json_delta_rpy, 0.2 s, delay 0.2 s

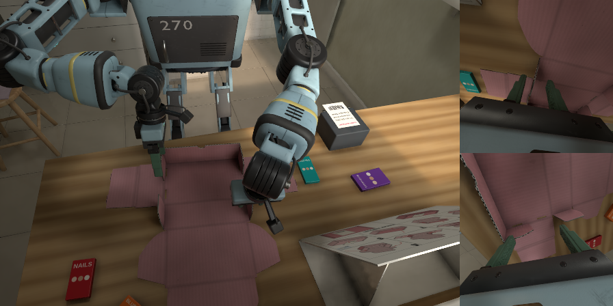R 472 -113 98, 28 0 -96, 96 1 28, 90. L 602 112 71, -29 0 -96, 1 -100 0, 41. Base. Camera 945 0 683, -63 10 -77, 11 99 3

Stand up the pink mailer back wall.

{"left": {"grip": 0.01}}
